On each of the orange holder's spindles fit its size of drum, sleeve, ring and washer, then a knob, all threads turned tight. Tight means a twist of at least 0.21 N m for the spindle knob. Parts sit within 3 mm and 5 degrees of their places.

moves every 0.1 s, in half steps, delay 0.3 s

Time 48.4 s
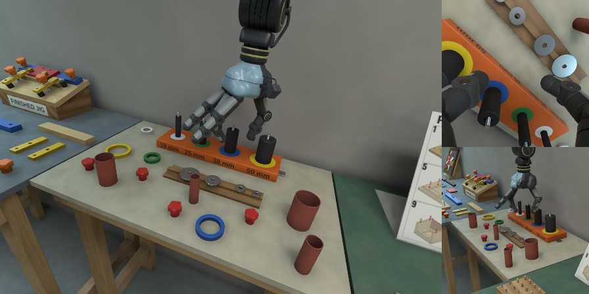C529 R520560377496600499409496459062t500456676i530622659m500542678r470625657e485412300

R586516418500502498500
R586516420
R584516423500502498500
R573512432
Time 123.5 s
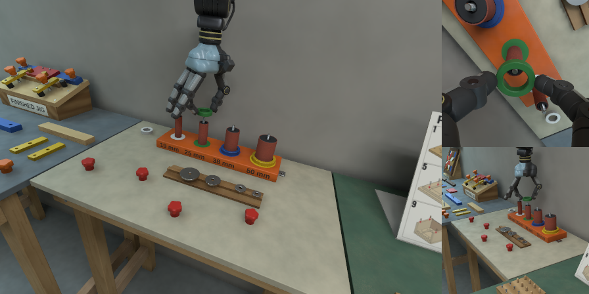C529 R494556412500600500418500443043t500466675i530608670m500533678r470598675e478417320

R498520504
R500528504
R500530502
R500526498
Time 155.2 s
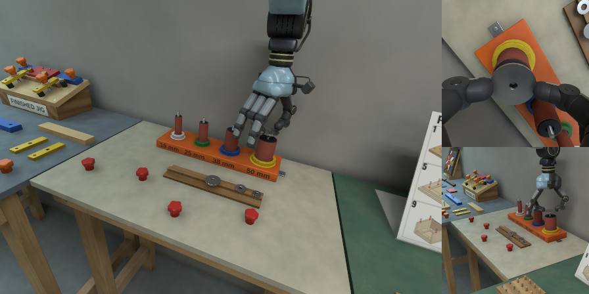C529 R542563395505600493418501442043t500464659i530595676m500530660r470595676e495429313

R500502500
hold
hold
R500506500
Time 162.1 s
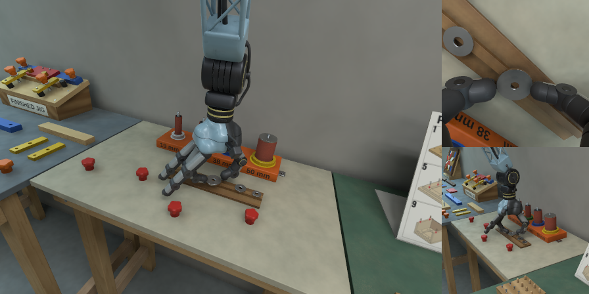C529 R505590368500600500407500463035t500467658i530624657m500526660r470624657e487420313

Rt500505497i500493506m500490495r500493506
Rt500507497m500488494
Ri500492506r500492506
Rt500508497i500492506m500487495r500492506
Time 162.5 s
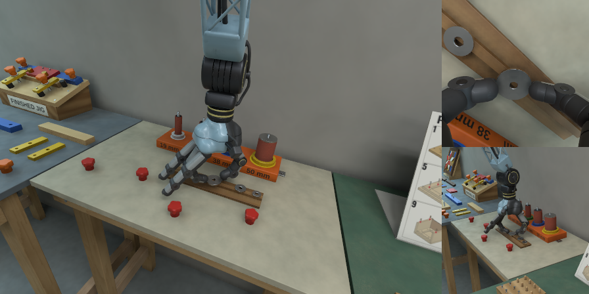C529 R505590368500600500407500463032t500469658i530624657m500525660r470624657e487420313

Ri500492506r500492506
Ri500492505r500492505
Ri500492505r500492505
R500498500i500492505r500492505
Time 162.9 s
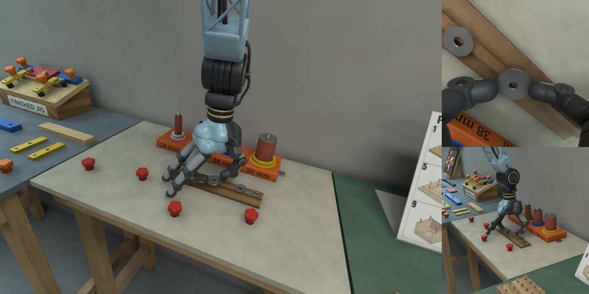C529 R505590368501600500407501463032t500469658i530615665m500524660r470615665e487420313

R500494500i500492505r500492505
R500486500t500509496i500492504r500493504
R498478500
R500470504
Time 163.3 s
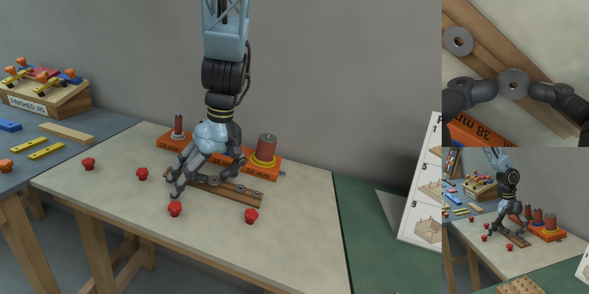C529 R505590368501600500407501463032t500469658i530606671m500524660r470606671e487420313

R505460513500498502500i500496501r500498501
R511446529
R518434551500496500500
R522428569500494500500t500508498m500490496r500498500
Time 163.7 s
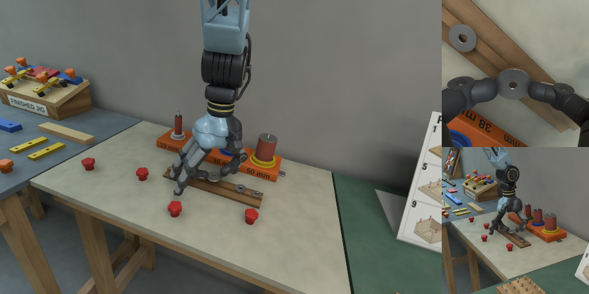C529 R505586368501600500407501463032t500469658i530598675m500524660r470599675e486417311

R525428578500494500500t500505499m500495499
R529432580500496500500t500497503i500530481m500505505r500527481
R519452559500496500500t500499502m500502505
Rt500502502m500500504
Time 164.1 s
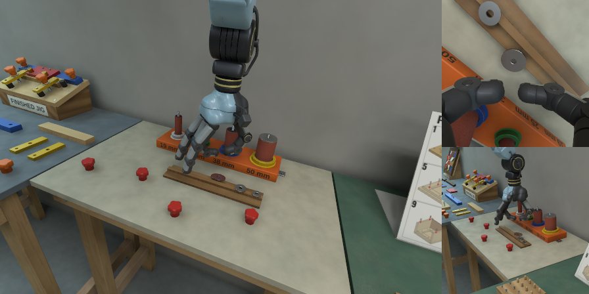C529 R508573378500600500408500460012t500477655i530594676m500512655r470597675e484414307

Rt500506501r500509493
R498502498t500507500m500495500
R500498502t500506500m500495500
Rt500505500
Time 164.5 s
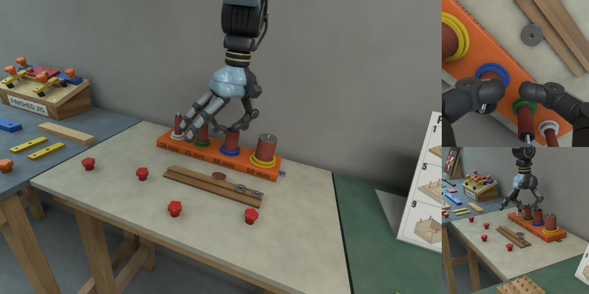C529 R512564389500600500410500457013t500477657i530622659m500513660r470622659e484415309

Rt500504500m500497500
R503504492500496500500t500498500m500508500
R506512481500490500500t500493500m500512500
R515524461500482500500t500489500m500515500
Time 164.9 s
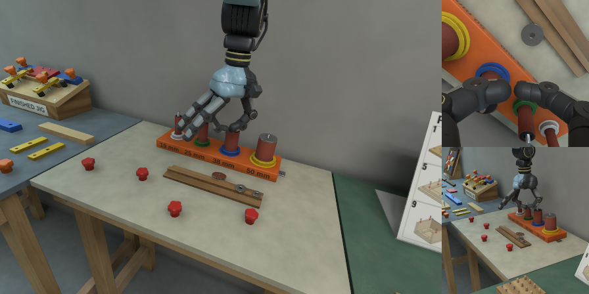C529 R512563389500600500410500457001t500484658i530624657m500508660r470625657e484415309

R523534446500476500500t500488501m500514500
R526540437500470500500t500488500m500513500
R526542431500466500500t500490500m500510500
R526542431500466500500m500506500
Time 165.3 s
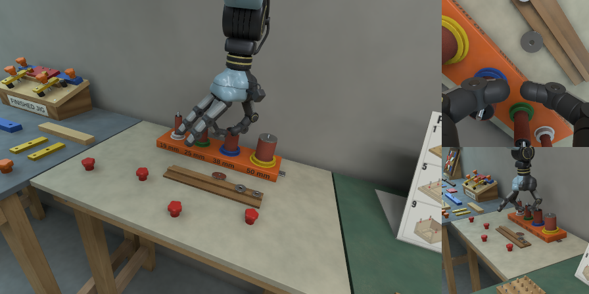C529 R513566386500600500413500452014t500480658i530624657m500517660r470625657e486415307

R526540433500468500500
R523536440500472500500
R517528456500478500500
R510516471498486500500
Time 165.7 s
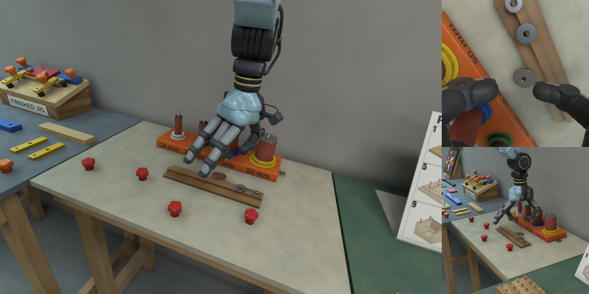C529 R519574372500600500426500433039t500468658i530624657m500530660r470625657e492418300

hold
hold
R500500500
hold
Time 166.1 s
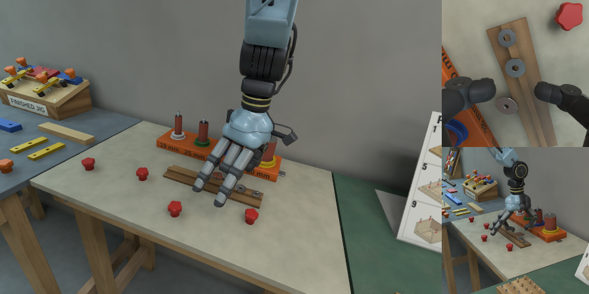C529 R523580363500600500438500422041t500466658i530624657m500531660r470625657e497420294

R500502500
R502514502
R504526502
R504534502
R500534500
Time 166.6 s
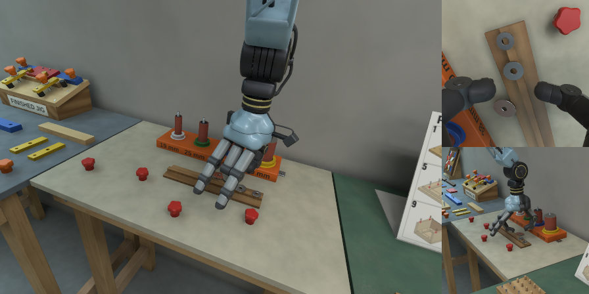C529 R523580362500600500438500422041t500466658i530624657m500531660r470625657e497420294

R498528498
R498524500
R500516502502500500500
R500510500
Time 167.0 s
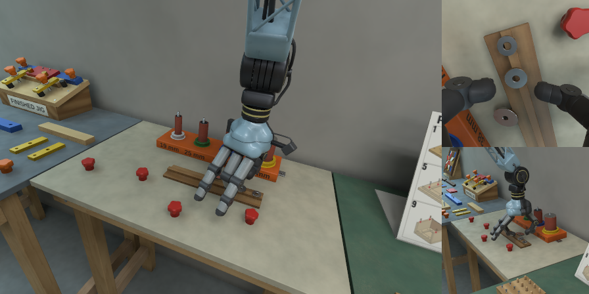C529 R523586363500600500438500422042t500466658i530624657m500531660r470625657e499424297

R500504498
hold
hold
R500500500t500506500m500497500
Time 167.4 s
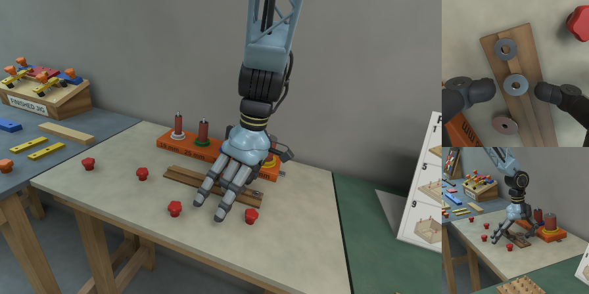C529 R523590363500600500438500422042t500466658i530624657m500531660r470625657e501426298

Rt500507500m500495500
Rt500507500
Rm500495500
Rm500495500
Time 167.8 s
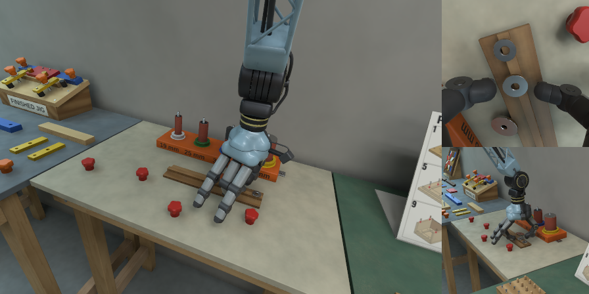C529 R523590363500600500438500422038t500469658i530624657m500530660r470625657e501427298

Rt500502500m500495500
Rt500502500m500495500
Rt500503500m500495500
Rt500504500m500495500
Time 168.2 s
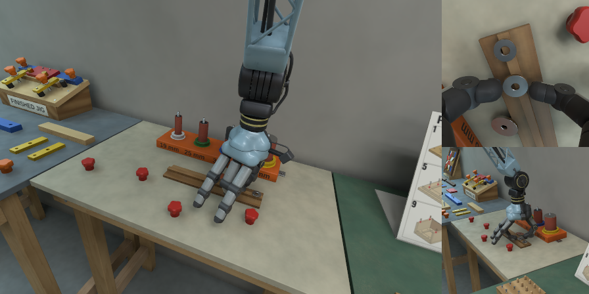C529 R523590363500600500438500422027t500474658i530624657m500524660r470625657e501427298

Rt500499500m500499500
Rt500501498i500499501m500496498r500498502
Rt500502498i500496504m500495497r500494505
Rt500504498i500494505m500494497r500493506
Ri500492506r500492506
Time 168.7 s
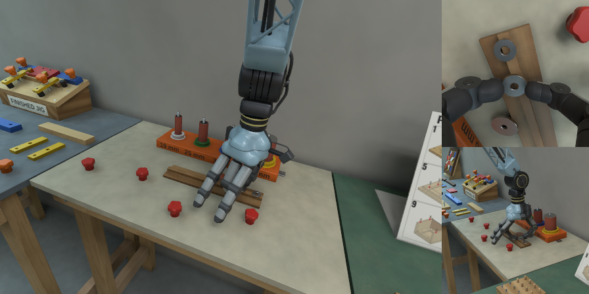C529 R523590363500600501438500422022t500475659i530624657m500521661r470625657e501427298

Ri500493506m500494498r500492506
Rt500504498i500492506r500492506
Rt500505498i500492505m500492497r500493505
R500500500i500496503r500492505
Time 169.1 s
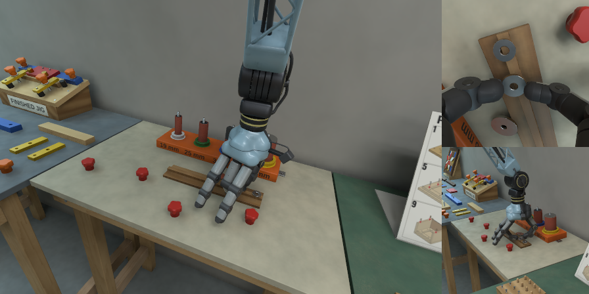C529 R523590363500600501438500422021t500475658i530618662m500519659r470618662e501427298

R500496500t500506497i500495503m500491496r500493504
R500490500t500507497i500493504m500490496r500493504
R500480500i500495503m500489495r500493504
R498472502t500508497i500494503m500488495r500493504
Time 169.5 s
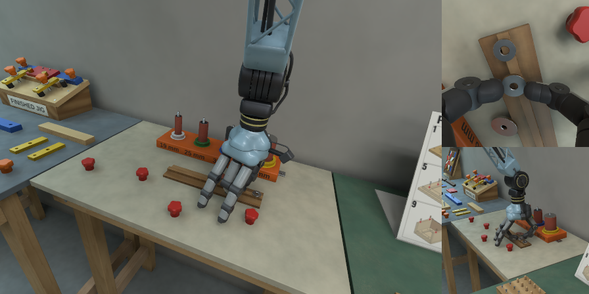C529 R523590363500600501438500422021t500475658i530610668m500519660r470609669e501427298

R490462515500502500500t500508496i500493503m500488494r500494503
R482454530500504500500i500493503r500495502
R470444553500506500500i500493503r500496502
R459438570500506500500
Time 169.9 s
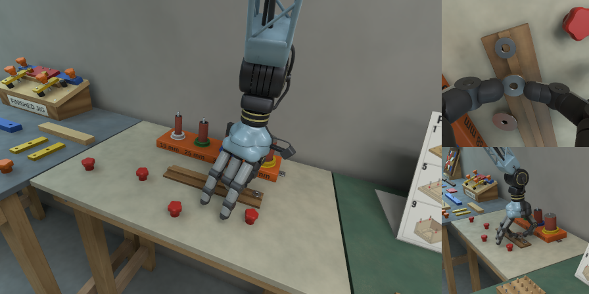C529 R523587363500600500438500422020t500475658i530605672m500519660r470601673e500424297

R452438581500506500500
R452442585500508500500
R449446587500508500500
R449448589500508502500
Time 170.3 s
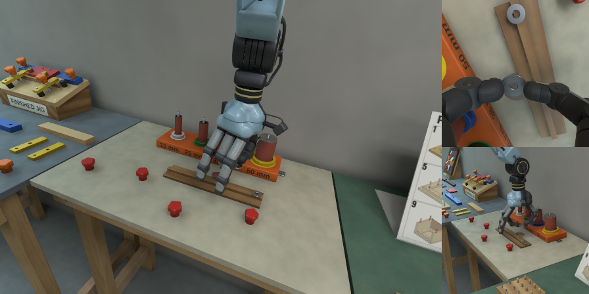C529 R518576372500600501435501424020t500476658i530596675m500519660r470596676e494419299

R447452590500506500500
R447458592500508500500
R447468590500506500500
R452482583500506500500
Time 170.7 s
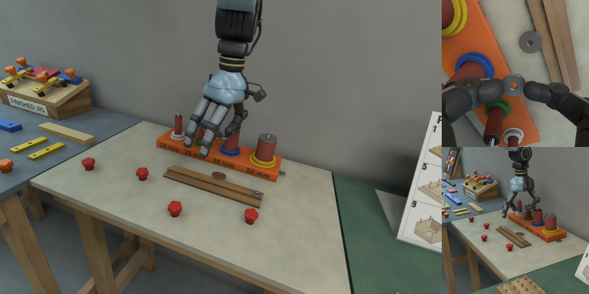C529 R508565389500600500431500428020t500476658i530595676m500519660r470595676e487416307

R467502560502504500500
R479516538502504500500
R492516515
R498508504
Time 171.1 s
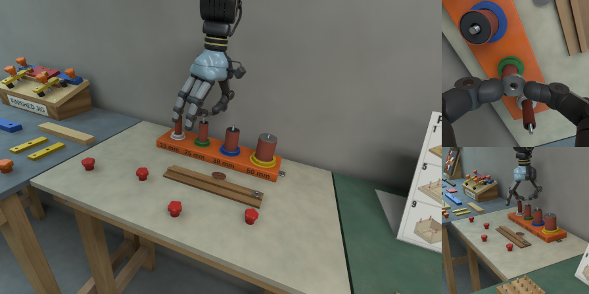C529 R497558407500600500427500431020t500476658i530595676m500519660r470595676e481417317

hold
hold
hold
R498504498
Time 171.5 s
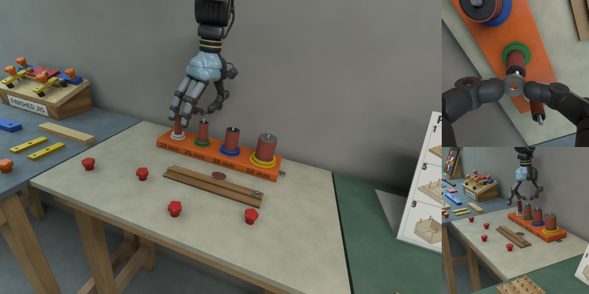C529 R494561412500600500426500432020t500476658i530595676m500519660r470595676e481420321

R496510498
R496516498
R498518500
R500516500
R500512500
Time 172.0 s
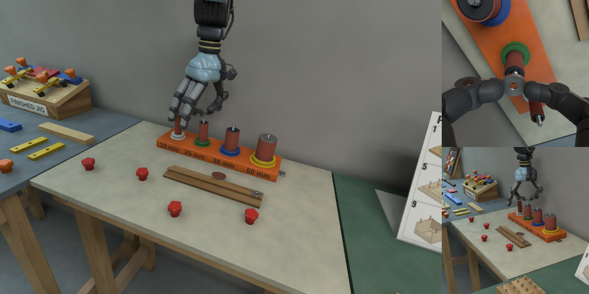C529 R494561412500600501426500432020t500476658i530595676m500519660r470595676e481420321

R500508500
hold
R500500500
hold
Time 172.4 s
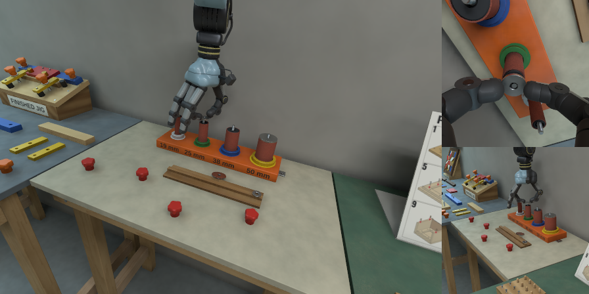C529 R494565412500600500426500432020t500476658i530595676m500519660r470595676e482422323

hold
R502506500
R502512500
R502512500
R502508500t500506497m500491496
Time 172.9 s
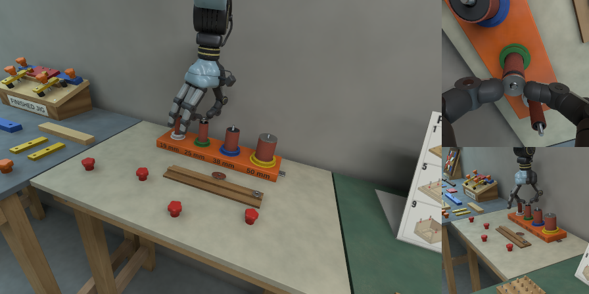C529 R494565412500600500426500432020t500476658i530595676m500519660r470595676e482422323

Rt500502499m500497499
Rt500499500m500501500
hold
Rt500498500m500501500
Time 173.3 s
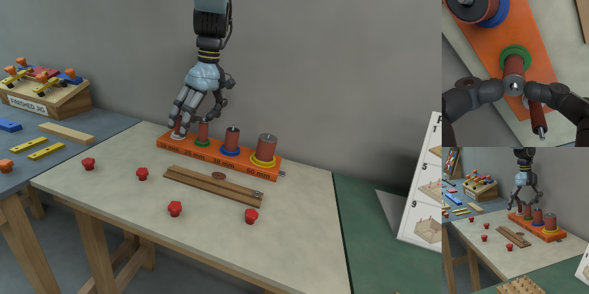C529 R494567412500600500426500432020t500476658i530595676m500519660r470595676e482423324

Rt500498500m500501500
Rt500496500m500503500
Rt500493500i500510495m500508500r500510495
Rt500493500i500519489m500509500r500517491
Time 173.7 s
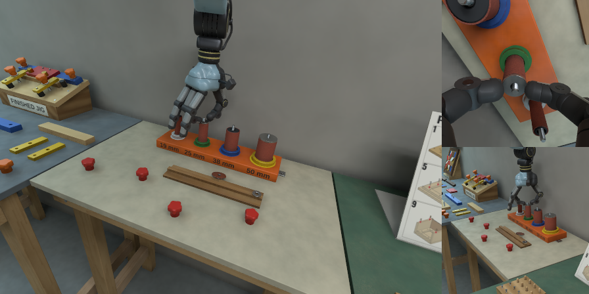C529 R494567412500600500426500432022t500475658i530595676m500520660r470595676e482423324

Rt500495500i500520488r500523486
Ri500515490r500519487
Rt500499500i500510493r500510492
Ri500508494r500506494
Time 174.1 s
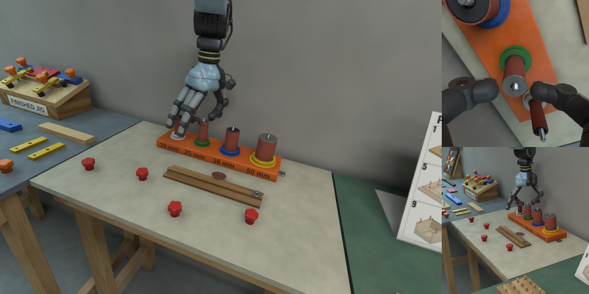C529 R494567412500600500426500432036t500469658i530607669m500528660r470607670e482423324

Ri500506495r500505496
Ri500505496r500503497
hold
Rr500505496
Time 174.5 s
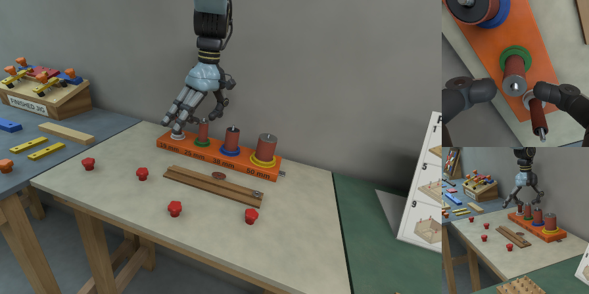C529 R494567412500600500426500432040t500467658i530621660m500530661r470618662e482423324

Rr500505496
hold
Rr500505496
R500490500t500501500m500498499
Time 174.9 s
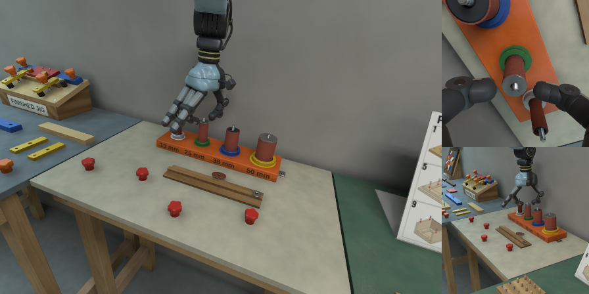C529 R494567412500600500426500432040t500467658i530625657m500530661r470619662e482423324

R500472500t500503499i500497502m500495498r500500499
R508462487500502500500t500502500i500499500m500498500r500501499
R524466465500504500500t500502500i500500501m500498500
R544482439500508500500i500502499m500501501
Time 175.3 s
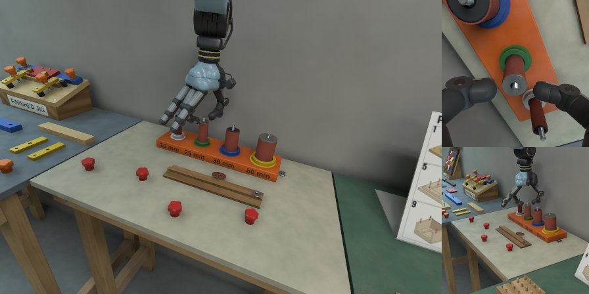C529 R494566412500600500426500432039t500468658i530625657m500529660r470623658e482423323

R560496419500512500500r500504496
R565510407500512500500t500498500m500503500
R570516406500512500500
R570522406498512502500r500504496
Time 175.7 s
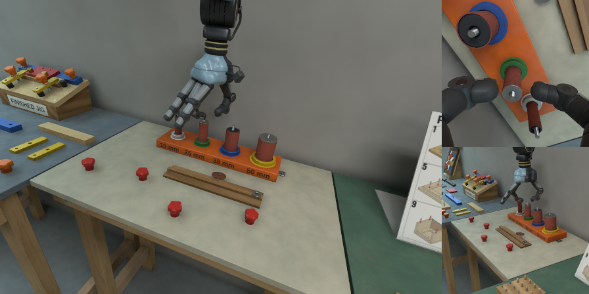C529 R499561406500600501424501434035t500469658i530624657m500527660r470622659e482418317

R568526405498512502500r500503497
R567532407500512500500
R565534407500512500500
R563540413500512500500t500501500m500499500
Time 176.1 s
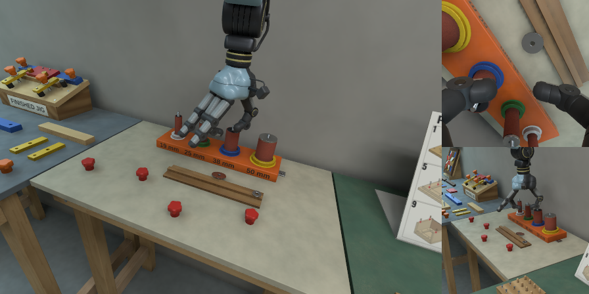C529 R514564385500600500419500442039t500468658i530625657m500530660r470622660e486415306

R560548419498512500500t500504500i500499501m500496499r500503498
R548550433498510500500t500502500i500500499m500499500r500504496
R531546457500506498500t500502500i500499500m500498499r500503497
R515534478500504498500i500501499m500500501r500502498
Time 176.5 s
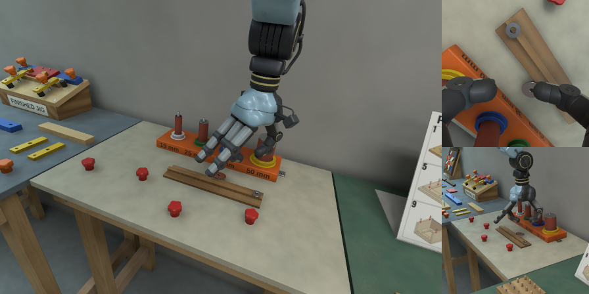C529 R527572367500600501414500449039t500468658i530625657m500530660r470621661e492416296

R505516493i500505496
Ri500505496r500501499
hold
hold
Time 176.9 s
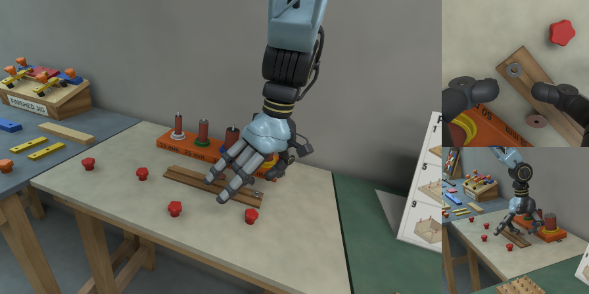C529 R533580359500600500412500453035t500470658i530620661m500528660r470624658e497421294

R500520502
R500534502
R500526502
R500502502
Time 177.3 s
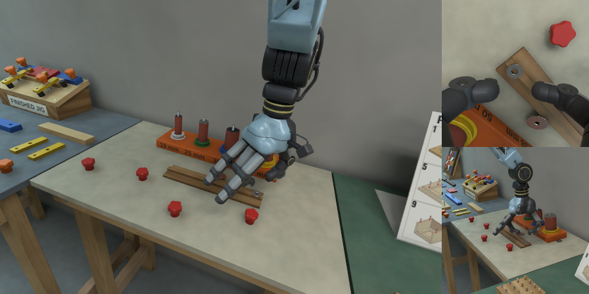C529 R533580359500600500412500453035t500470658i530624658m500528660r470625657e497421294

R498504500
R498520500
R500530502
R500524500
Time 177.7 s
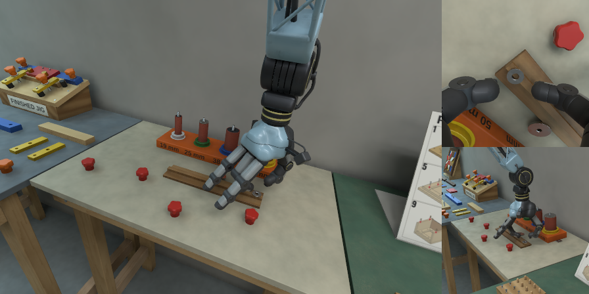C529 R533584359500600500412500453034t500470658i530623658m500528660r470625657e499423296

R500516498
R500510498
hold
hold
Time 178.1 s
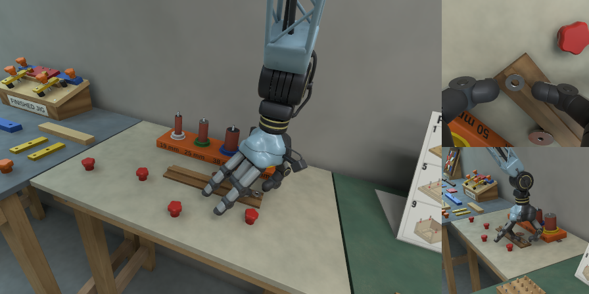C529 R533589359500600500412500453034t500470658i530623658m500528660r470625657e501426298

Rt500501500m500498499
Rt500505500m500495499
Rm500495500
Rm500495500
Rt500503500m500495500
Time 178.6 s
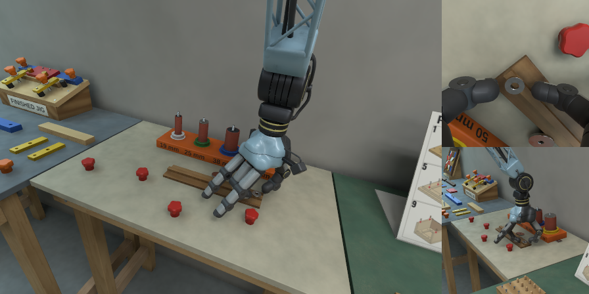C529 R533590359500600500412500453033t500471658i530623658m500527660r470625657e501427298

Rm500495500
Rt500503500m500495500
Rt500503500m500495500
Rt500504500m500495500
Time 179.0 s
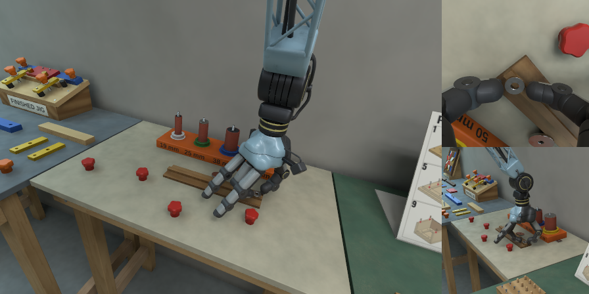C529 R533590359500600500412500453023t500475658i530623658m500521660r470625657e501427298

Rt500504500m500495500
Rt500500499m500499499
Rt500502498i500499501m500495497r500496503
Ri500497502r500494505
Rt500504498i500496503m500494498r500494505
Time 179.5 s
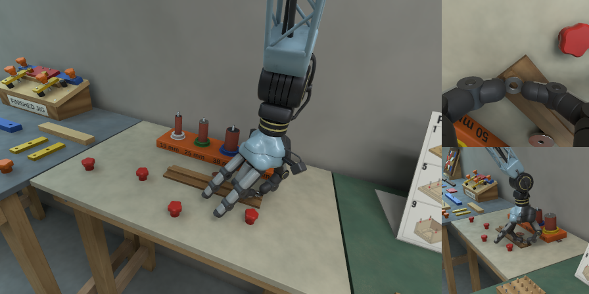C529 R533590359500600500412500453015t500478659i530623658m500516661r470625657e501427298

Rt500505498i500495504m500493497r500494505
Ri500492506r500493505
Rt500506497i500492506m500492496r500492506
Ri500492506m500491496r500492505
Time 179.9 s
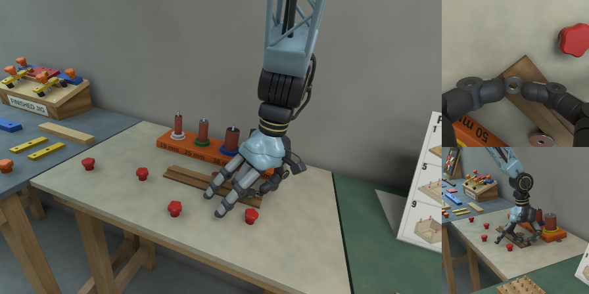C529 R533590359500600500412500453015t500477658i530620661m500516660r470619661e501427298

R500498500t500507497i500492505m500490496r500492505
R500492500i500493505m500489495r500492505
R500484502t500508496i500494504m500488494r500493504
R500476500t500509496i500494503m500487493r500493504
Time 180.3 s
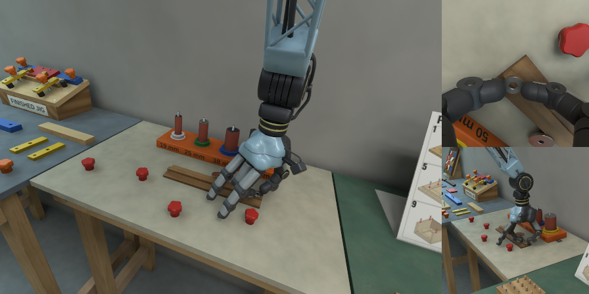C529 R533590359500600500412500453015t500477658i530611668m500516660r470610668e501427298

R493468505i500496502r500492504
R484458514i500497502r500493504
R466452534i500495502
R447448554
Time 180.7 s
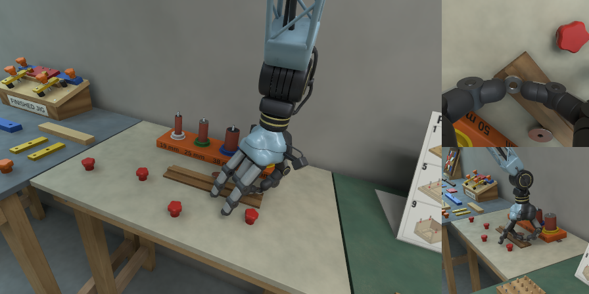C529 R533587359500600500412500453015t500478658i530604672m500516660r470603672e500425297

R431450568i500498501r500498501
R426454576500498500500i500497501
R422460577
R422464579500498502500
